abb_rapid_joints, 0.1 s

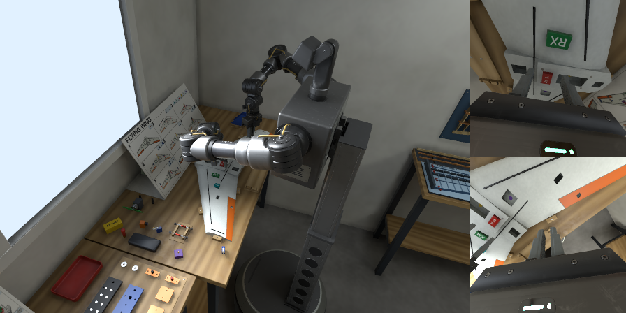R joints 95 43 -118 126 -67 -11 11, 402 -287 171, 0 0 -100, -37 -93 0, 12. L joints 72 1 -102 79 -54 -12 77, 480 -83 79, 3 -34 -94, 100 8 1, 54. Torso joints 913. Base. Camera -103 1012 1116, 33 -71 -62, -89 -45 4
T_ROB_R: MoveAbsJ [95.0,42.8,-118.2,125.9,-67.4,-11.3,11.4], vmax, fine, tool0;
T_ROB_R: g_MoveTo 11.7;
T_ROB_L: MoveAbsJ [71.8,0.7,-102.0,78.9,-54.3,-12.3,77.3], vmax, fine, tool0;
T_ROB_L: g_MoveTo 53.7;
Set_torso [912.8];
Set_base [0.0,0.0,0.0];

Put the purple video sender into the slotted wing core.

T_ROB_R: MoveAbsJ [95.0,42.9,-118.3,125.9,-67.4,-11.3,11.3], vmax, fine, tool0;
T_ROB_L: MoveAbsJ [73.7,7.4,-102.9,87.2,-56.7,-11.1,73.7], vmax, fine, tool0;
T_ROB_L: g_MoveTo 54.9;
